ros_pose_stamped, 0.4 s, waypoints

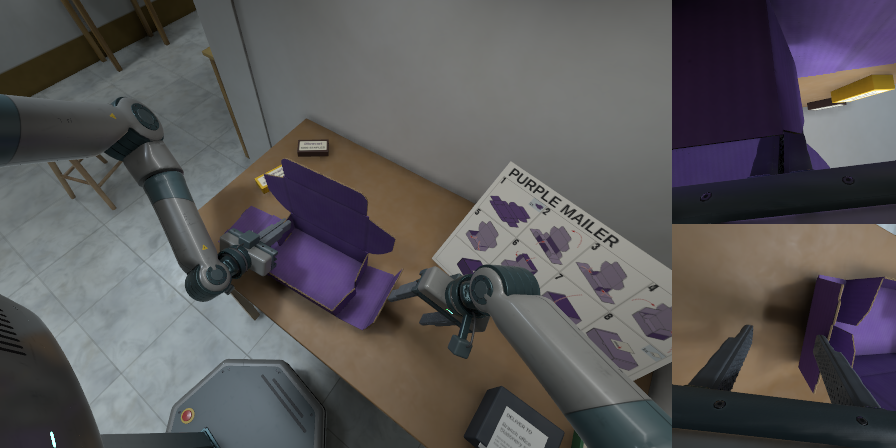R 544 -153 885, -10 38 -92, -23 89 39, 75. L 493 215 859, 86 24 -44, -28 96 0, 2. Base. Camera 293 -213 1568, 35 40 -84, 72 -69 -3
right_pose: {position: {x: 0.5440, y: -0.1535, z: 0.8853}, orientation: {x: 0.125, y: -0.972, z: -0.198, w: 0.026}}
right_gripper: {position: 0.0747}
left_pose: {position: {x: 0.4932, y: 0.2150, z: 0.8591}, orientation: {x: -0.120, y: 0.842, z: 0.071, w: 0.522}}
left_gripper: {position: 0.0017}
base: {forward: 0.0000, left: 0.0000, turn_left: 0.000}

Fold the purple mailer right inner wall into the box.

right_pose: {position: {x: 0.5331, y: -0.1063, z: 0.8857}, orientation: {x: 0.113, y: -0.921, z: -0.371, w: 0.048}}
right_gripper: {position: 0.0750}
left_pose: {position: {x: 0.4917, y: 0.2142, z: 0.8516}, orientation: {x: -0.114, y: 0.840, z: 0.071, w: 0.525}}
left_gripper: {position: 0.0000}
